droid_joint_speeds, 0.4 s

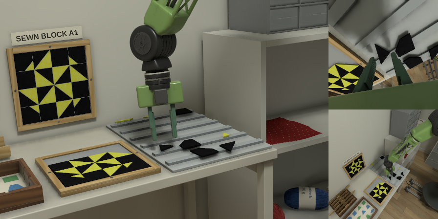R joints -2 45 102 8 40 50, 840 52 40, -12 9 -99, -81 -58 5, 40. Torso joints 607. Base. Camera 241 1071 442, 49 -83 -27, -87 -49 -5

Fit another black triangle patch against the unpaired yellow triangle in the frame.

[0.01, 0.00, 0.01, 0.01, 0.00, 0.05, 0.62, 0.000, 0.000, 0.000, 0.000]
